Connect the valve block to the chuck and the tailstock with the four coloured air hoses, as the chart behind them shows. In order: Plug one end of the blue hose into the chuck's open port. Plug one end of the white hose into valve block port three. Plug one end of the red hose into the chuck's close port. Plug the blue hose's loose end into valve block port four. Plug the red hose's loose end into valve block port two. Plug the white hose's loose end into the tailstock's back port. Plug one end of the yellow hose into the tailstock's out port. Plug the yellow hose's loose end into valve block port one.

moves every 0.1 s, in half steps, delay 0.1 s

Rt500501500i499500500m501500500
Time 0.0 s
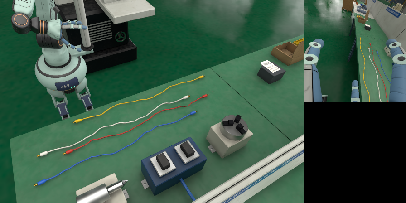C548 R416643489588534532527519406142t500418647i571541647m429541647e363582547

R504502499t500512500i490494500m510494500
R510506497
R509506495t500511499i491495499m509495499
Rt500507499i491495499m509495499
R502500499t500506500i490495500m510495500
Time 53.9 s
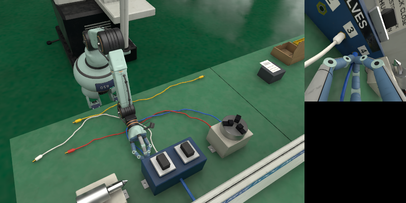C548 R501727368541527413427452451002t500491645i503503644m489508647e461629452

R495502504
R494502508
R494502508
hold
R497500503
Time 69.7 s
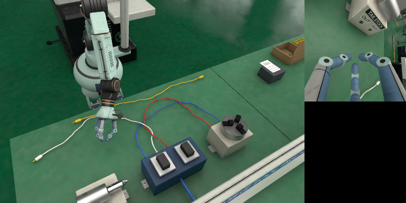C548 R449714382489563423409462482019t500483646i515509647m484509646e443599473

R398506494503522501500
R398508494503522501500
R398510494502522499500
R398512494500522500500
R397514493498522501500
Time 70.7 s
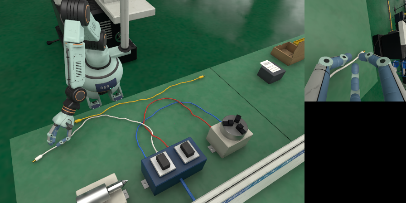C548 R392721380460565436409462519019t500483646i515509647m484509646e425604463

R464532492500518500500
R482526495500512500500
R492514496501506502500
hold
hold
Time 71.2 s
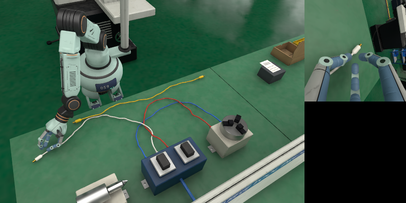C548 R382728378451565442413462531019t500483646i515509647m484509646e423611456

hold
R494504494498500501500
R487510485496500501500
R481516481496500501500
R481518481496500501500
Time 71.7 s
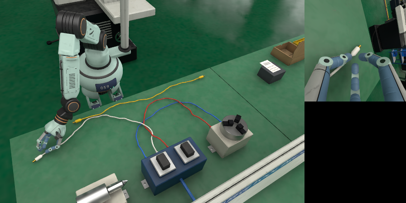C548 R380729376450563441413461532019t500483646i515509647m484509646e422612454

R487520485497500503500
R493518490
R496514495
R497508497t500505500i496497500m504498500
R499508498
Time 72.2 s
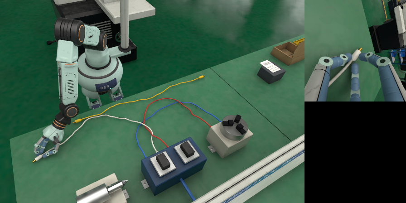C548 R377734373449562440414461533019t500483646i515509647m484509646e420617450

R500508500t500505500i496497500m504498500
R500508500t500505500i495497500m504498500
R500508500t500505500m504498500
Rt500499500m501498500
Rt500505498i492496496m506495497
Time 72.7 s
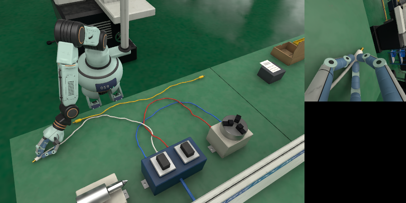C548 R377735373449561440414461533007t500490647i511506648m490508647e420619449

Rt500506497i490494495m508494496
Rm508494496
R500500500i491494495
R500492500
R500482500
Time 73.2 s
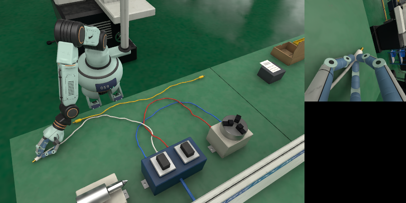C548 R377735373449561440414461533005t500490647i509505647m490507647e420619449

R500474500
R500472500
R500474500
R500484500
hold
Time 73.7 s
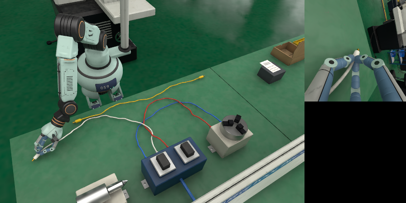C548 R377729373449562440414461533002t500490647i505503645m491506647e420614453

hold
hold
R501482502498492501500
R501462502498482501500
R504446501496474501500
R511440496495468504500
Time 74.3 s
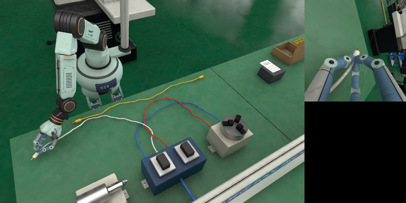C548 R378724373453561436412461527002t500490647i505503645m491506647e419611456

R522444495495466504500
R530454495493464504500
R537464491491464505500
R544474488490464503500
R552482486490464501500
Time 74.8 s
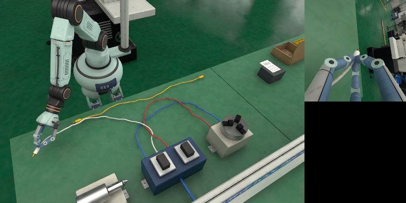C548 R385711371474555421409458501002t500490647i505503645m491506647e417602465

R560492483488464502500
R567502481486466502500
R573510479485466500500
R576516474485466498500
R577520472487466498500
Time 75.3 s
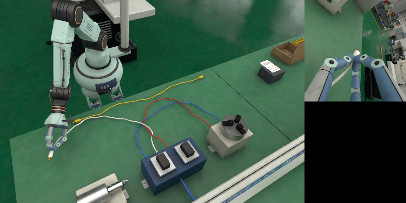C548 R402709365500545411413456477002t500490647i505503645m491506647e417604462

R580528467487466498500
R577534459487466498500
R575542451489464497500
R569548447491466497500
R555548449493474498500
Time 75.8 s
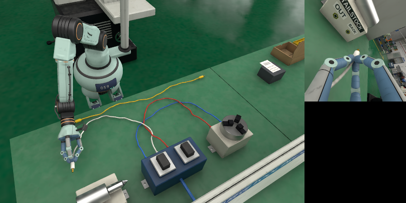C548 R424717355530534411423454456001t500490647i505503645m491506647e418618450

R540542454496480499500
R523532466497486499500
R512522477500492500500
R507512487
hold
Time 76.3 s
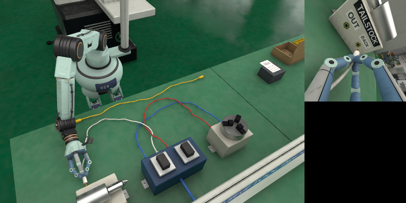C548 R435727344545531416431453445001t500490647i505503645m491506647e417632441

hold
hold
R503500495499498498500
R507500489497494499500
R510500486
R509498489500496500500
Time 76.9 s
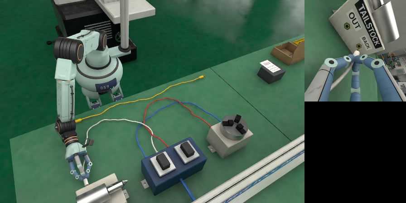C548 R436727343547530417432453444001t500490647i505503645m491506647e417634440

R508498491
R506500492
hold
hold
hold
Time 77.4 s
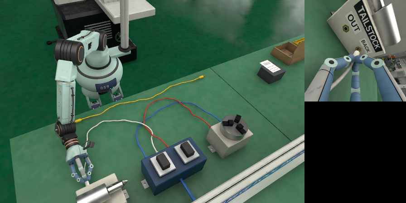C548 R438727340549530418433453443001t500490647i505503645m491506647e418636440

R500500500
R501500497
R505500494
R506500492
R507500487497500499500
R507500487495500497500
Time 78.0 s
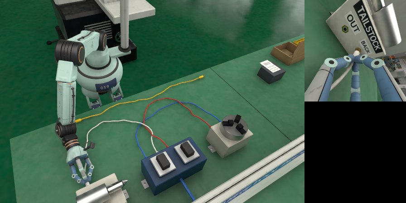C548 R439727339549530418433453443001t500490646i505503645m491506647e418636440

R508500487495500497500
R509500482495500497500
R512500479
R514498479
R517496474
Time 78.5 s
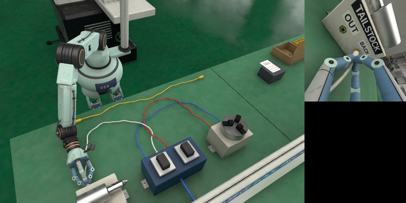C548 R439727337549527417432452445002t500490646i505503645m491506647e419639438

R520498471497498499500
R518498471
R520498469
hold
R512502479
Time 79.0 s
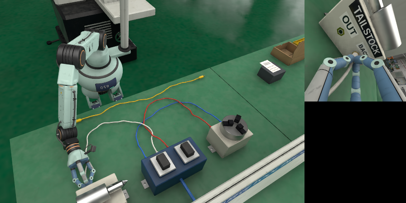C548 R441727335550526417432452444003t500490646i504502644m489508647e419640438

R506502492
R497502505
R496504508
R494502508
hold
